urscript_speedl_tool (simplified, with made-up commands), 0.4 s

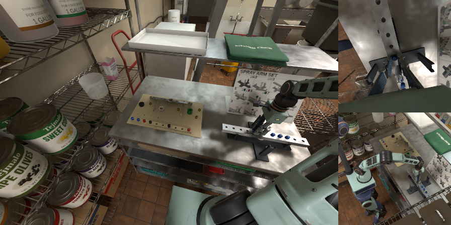R 486 582 389, 0 100 1, 24 -1 97, 18. Base. Camera 678, 0 75 66, 100 0 0

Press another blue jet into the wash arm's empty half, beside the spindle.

speedl(in_tool([0.000, 0.000, -0.021, 0.00, 0.00, 0.00]), a=5)
rq_move(255)
set_base([0.000, 0.000, 0.000])
